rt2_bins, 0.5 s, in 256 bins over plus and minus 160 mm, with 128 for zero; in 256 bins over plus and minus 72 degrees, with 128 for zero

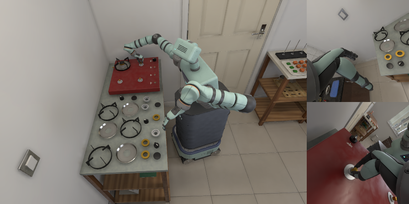R 381 -579 84, 0 0 -100, -91 41 0, 2, tips 12 28 104, 13 49 106, 5 37 53. L 399 427 385, 0 0 -100, -97 -25 0, 81, tips 13 10 103, 18 -89 104, 3 -90 105. Base. Camera 564 926 1118, -11 -67 -73, -96 26 -9

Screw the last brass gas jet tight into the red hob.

0 128 128 128 128 128 29 253 128 128 128 128 128 128 128 128 128 128 128 128 128 128 128 0 128 128 128 128 128 128 128 128 128 128 128 128
